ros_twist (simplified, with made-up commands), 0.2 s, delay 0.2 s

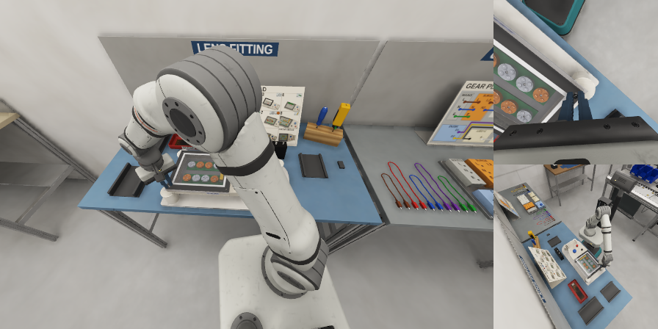R 380 394 101, 0 0 -100, -56 83 0, 8. Base. Head -8 51. Camera -1 139 641, 62 -9 -78, -14 -99 0

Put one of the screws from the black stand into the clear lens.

twist: {linear: {x: 0.000, y: 0.000, z: 0.000}, angular: {x: 0.00, y: 0.00, z: 0.00}}
gripper: {position: 0.023}
cmd_vel: {linear: {x: 0.000, y: 0.000}, angular: {z: 0.00}}
head: {pan: 0.00, tilt: 0.00}
